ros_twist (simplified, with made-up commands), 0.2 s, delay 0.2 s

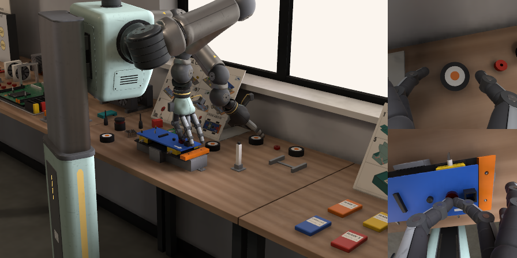R 305 19 883, -1 0 -100, 19 -98 -1, 0, tips 0 -7 144, 23 87 141, 0 7 146, -23 87 141. L 645 64 832, 71 5 -70, 0 -100 -7, 76, tips 0 47 144, 23 -103 129, 0 -46 146, -23 -103 129. Base. Camera -624 -1819 1623, 44 83 -33, 88 -47 0

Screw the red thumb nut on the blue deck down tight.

right_twist: {linear: {x: -0.001, y: 0.003, z: -0.005}, angular: {x: 0.02, y: -0.02, z: -2.13}}
right_gripper: {position: 0.000}
right_thumb: {thumb_x: 0.000, thumb_y: 0.000, thumb_z: 0.000}
right_index: {index_x: 0.000, index_y: 0.000, index_z: 0.000}
right_middle: {middle_x: 0.000, middle_y: 0.000, middle_z: 0.000}
right_ring: {ring_x: 0.000, ring_y: 0.000, ring_z: 0.000}
left_twist: {linear: {x: 0.000, y: 0.000, z: 0.000}, angular: {x: 0.00, y: 0.00, z: 0.00}}
left_gripper: {position: 0.076}
left_thumb: {thumb_x: 0.000, thumb_y: 0.000, thumb_z: 0.000}
left_index: {index_x: 0.000, index_y: 0.000, index_z: 0.000}
left_middle: {middle_x: 0.000, middle_y: 0.000, middle_z: 0.000}
left_ring: {ring_x: 0.000, ring_y: 0.000, ring_z: 0.000}
cmd_vel: {linear: {x: 0.000, y: 0.000}, angular: {z: 0.00}}
